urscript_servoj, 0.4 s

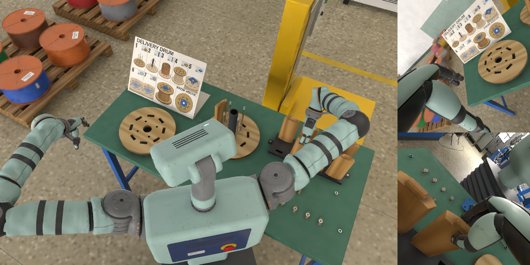R joints 91 90 -122 80 -77 107 -5, 320 -499 176, 0 0 -100, -76 65 0, 14, tips 13 27 103, 18 54 105, 3 54 104. L joints 80 114 -73 121 121 -58 23, 398 379 346, 0 0 -100, -94 34 0, 81, tips 13 10 103, 18 -89 104, 3 -90 105. Torso joints 346. Base. Camera -323 62 1289, 57 -9 -82, -18 -98 -1
servoj([1.5846, 1.5702, -2.1326, 1.4046, -1.3479, 1.8695, -0.0846]) # right
rq_move(209) # right
set_thumb([0.013, 0.027, 0.103]) # right
set_index([0.018, 0.054, 0.105]) # right
set_middle([0.003, 0.054, 0.104]) # right
servoj([1.4037, 1.9865, -1.2715, 2.1086, 2.1087, -1.0168, 0.3975]) # left
rq_move(0) # left
set_thumb([0.013, 0.010, 0.103]) # left
set_index([0.018, -0.089, 0.104]) # left
set_middle([0.003, -0.090, 0.105]) # left
set_torso([0.346])
set_base([0.000, 0.000, 0.0000])

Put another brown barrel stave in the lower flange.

servoj([1.6188, 1.5879, -2.1313, 1.4113, -1.3775, 1.9162, -0.0927]) # right
rq_move(254) # right
set_thumb([0.014, 0.043, 0.097]) # right
set_index([0.017, 0.042, 0.101]) # right
set_middle([0.004, 0.049, 0.103]) # right
set_base([0.000, 0.000, 0.0002])
